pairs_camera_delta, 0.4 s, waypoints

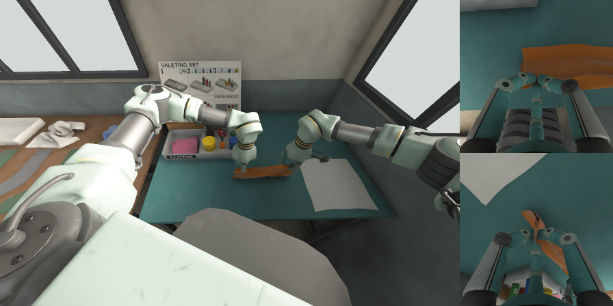R 261 56 665, 0 60 80, -87 39 -29, 4, tips 0 -11 147, 6 4 144, -10 4 147. L 55 59 664, 0 60 80, 88 -38 29, 5, tips 0 11 147, 11 -3 147, -8 -4 145. Base. Head 22 50. Camera 653, 0 -64 -77

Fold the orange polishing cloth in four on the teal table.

R: position x=+1 y=+15 z=-6 rotation rx=+0.2 ry=-0.1 rz=+0.0 grip=-4 thumb thumb_x=+0 thumb_y=+1 thumb_z=-1 index index_x=-5 index_y=-4 index_z=-4 middle middle_x=+1 middle_y=+1 middle_z=-1 | L: position x=+0 y=+14 z=-5 rotation rx=+0.2 ry=+0.0 rz=+0.0 grip=-5 thumb thumb_x=+0 thumb_y=-1 thumb_z=-1 index index_x=-3 index_y=-2 index_z=-1 middle middle_x=+9 middle_y=+4 middle_z=-5 | base forward=+0 left=+0 turn_left=+0.0
